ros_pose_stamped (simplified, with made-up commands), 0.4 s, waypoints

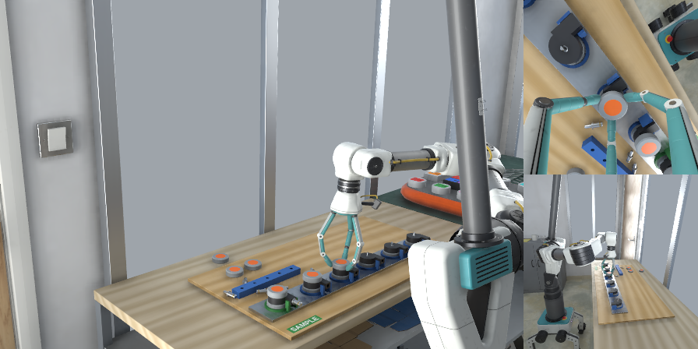R 508 -107 62, -2 9 -100, -46 88 8, 42, tips 0 -25 196, 25 16 199, -22 15 198. Base. Camera -555 967 742, 77 -58 -28, -60 -80 1
pose: {position: {x: 0.5078, y: -0.1069, z: 0.0616}, orientation: {x: -0.239, y: 0.970, z: 0.044, w: 0.002}}
gripper: {position: 0.0415}
thumb: {thumb_x: 0.0000, thumb_y: -0.0246, thumb_z: 0.1964}
index: {index_x: 0.0253, index_y: 0.0160, index_z: 0.1985}
middle: {middle_x: -0.0224, middle_y: 0.0148, middle_z: 0.1983}
base: {forward: 0.0000, left: 0.0000, turn_left: 0.000}

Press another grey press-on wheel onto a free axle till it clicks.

pose: {position: {x: 0.5076, y: -0.1067, z: 0.0620}, orientation: {x: -0.238, y: 0.970, z: 0.043, w: -0.002}}
gripper: {position: 0.0454}
thumb: {thumb_x: 0.0000, thumb_y: -0.0270, thumb_z: 0.1964}
index: {index_x: 0.0278, index_y: 0.0168, index_z: 0.1991}
middle: {middle_x: -0.0244, middle_y: 0.0168, middle_z: 0.1987}
base: {forward: -0.0003, left: 0.0001, turn_left: 0.000}
